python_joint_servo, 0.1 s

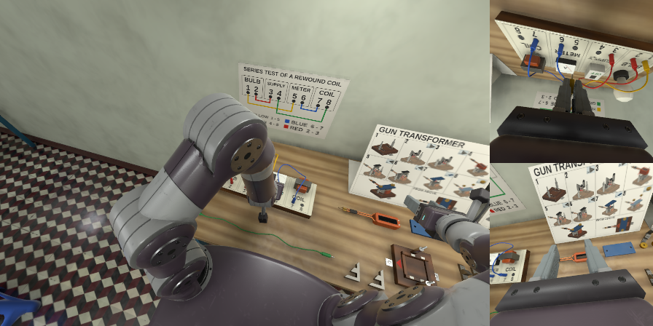R joints 46 -5 39 119 109 38 33, 413 -374 246, 79 1 -61, 1 -100 0, 49. L joints -33 7 37 125 40 -30 -12, 403 54 155, 63 -2 -77, 4 100 1, 10. Torso joints 714. Base. Camera 10 22 782, 58 19 -80, 31 -95 0
right.servo_j([0.811, -0.082, 0.673, 2.080, 1.906, 0.659, 0.568])
right.gripper.move(0.049)
left.servo_j([-0.569, 0.118, 0.640, 2.186, 0.700, -0.524, -0.212])
left.gripper.move(0.010)
torso.move(0.714)
base.move(0.000, 0.000, 0.000)

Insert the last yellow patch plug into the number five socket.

right.servo_j([0.811, -0.083, 0.674, 2.081, 1.907, 0.660, 0.567])
left.servo_j([-0.558, 0.238, 0.777, 2.059, 0.564, -0.626, -0.064])
left.gripper.move(0.000)
